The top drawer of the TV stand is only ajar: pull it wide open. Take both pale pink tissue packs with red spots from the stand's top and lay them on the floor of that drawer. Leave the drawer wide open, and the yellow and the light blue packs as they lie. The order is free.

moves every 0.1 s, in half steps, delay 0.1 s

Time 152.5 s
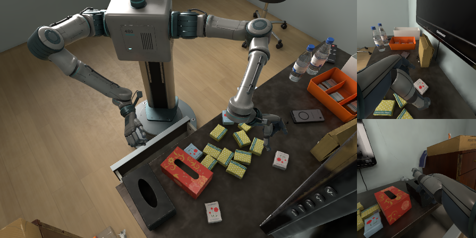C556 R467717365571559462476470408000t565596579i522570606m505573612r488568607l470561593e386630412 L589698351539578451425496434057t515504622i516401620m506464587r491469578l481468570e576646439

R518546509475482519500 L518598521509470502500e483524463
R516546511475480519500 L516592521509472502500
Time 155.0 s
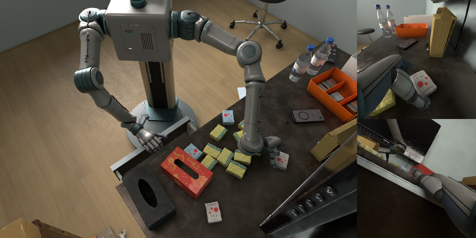C556 R474762378563563454536425445000t565596579i522570606m505573612r488568607l470561593e410670406 L604737352546582466441499419057t515504622i516401620m506464587r491469578l481468571e566659423

L506522497
L502512498
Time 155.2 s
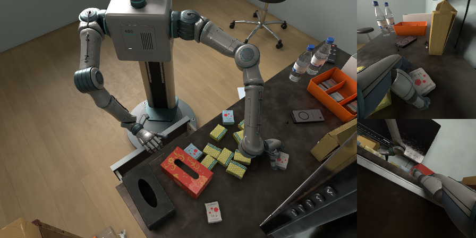C556 R474762378562563455536425445000t565596579i522570606m505573612r488568607l470561593e410670406 L605741351546582466441499419057t515504622i516401620m506464587r491469578l481468571e565662422

hold
hold
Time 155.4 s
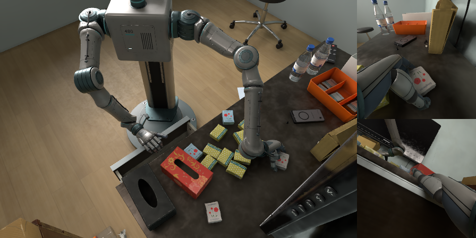C556 R474762378562563454536425445000t565596579i522570606m505573612r488568607l470561593e410670406 L605742351546582466441499419057t516504622i516401620m506464587r491469578l481468570e564662421

R492500510 Lt499494500i500505501
R482500524 Lt499488500i500511502
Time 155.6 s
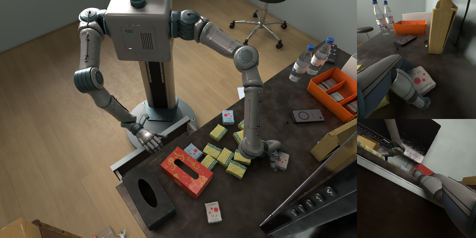C556 R474762378562563454536425445000t565596579i522570606m505573612r488568607l470561593e410670406 L605742351546582465441499419057t516504622i516401620m506464587r491469578l481468570e564662421

R468500543 Lt499487500
R452500560 Lt498488500i499506501
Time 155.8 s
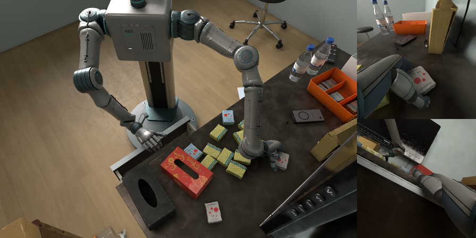C556 R471761382562563454536425445000t565596579i522570606m505573612r488568607l470562593e408669406 L605742351546582465441499419048t517498622i516408621m506464587r491469578l481468570e564662421

R438504581l500496498e456514502 Lt498489500i499511501
R430504593 Li499520501
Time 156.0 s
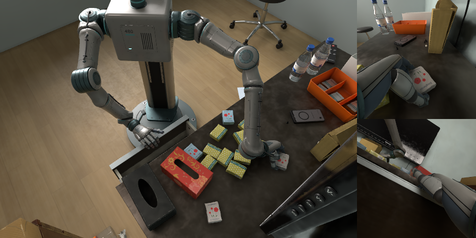C556 R466761388563564455537425445000t565596579i522570606m505573612r488568607l469568595e404669406 L605742351546582465441499419042t517495622i515411622m506464587r491469578l481468570e565662422

R427506596 L500500502t498492500
R428506593500504498500l501491497 Lt498493500i500515500
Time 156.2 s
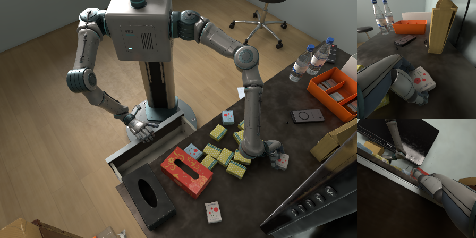C556 R461761395563564456538425446000t565596579i522570606m505573612r488568607l469569595e402670406 L605742351546582465441499419036t517491622i515417623m506464587r491469578l481468570e565662422

R430506593l501490496 Lt499493500i501507500
R429506595l501489496 Lt499492500i501510500
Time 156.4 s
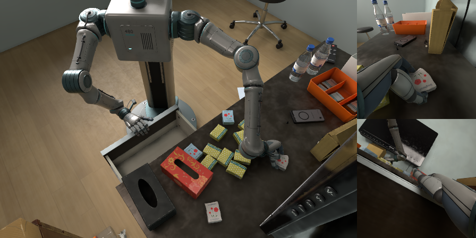C556 R454761405562564455538425446000t565596579i522570606m505573612r488568607l469569595e396673408 L606741351546582465441499419031t516490622i514425623m507464587r491469578l481468570e565662422

R429506595l501488495 Lt499500500i501507500r500500499l501500500
R429506595l501487495 Lt499499499i501508499m500501499r500500498l501500499
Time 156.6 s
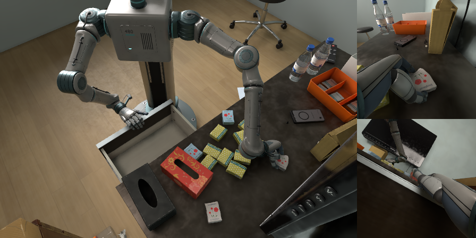C556 R445761417562564455539425446000t565596579i522570606m505573612r488568607l469568594e385677412 L605741351546582465441499419029t516489622i515427623m507464587r491469578l481468570e565662422

R435506586l501487494 L500494500t499498499i501508499m500501498
R445506574l501487495 L500482500r500501498l501500499
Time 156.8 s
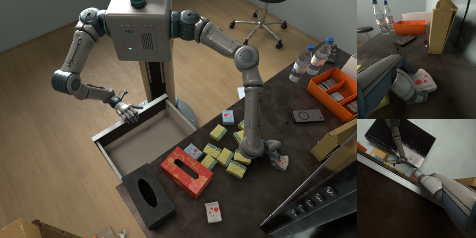C556 R438761426562564455539425446000t565596579i522570606m505573612r488568607l469566593e377680416 L606741351546582465441499419029t516490622i515429623m507464586r491469578l482468570e565662422

R460506555l501488495 L500462500r500501498
R473502538l501490496 L498446500m500500499l501500499
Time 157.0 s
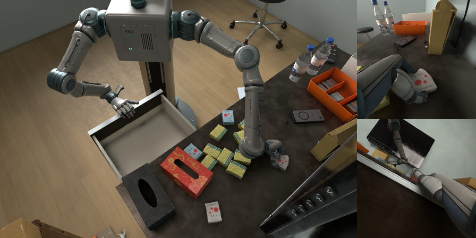C556 R433762432562564456538425446000t565596579i522570606m505573612r488568607l469560592e372683419 L606739351546582466441499419027t516490622i515430623m507464585r491469577l482468569e566660423

R484502521l500493497 L500440500
L500442500
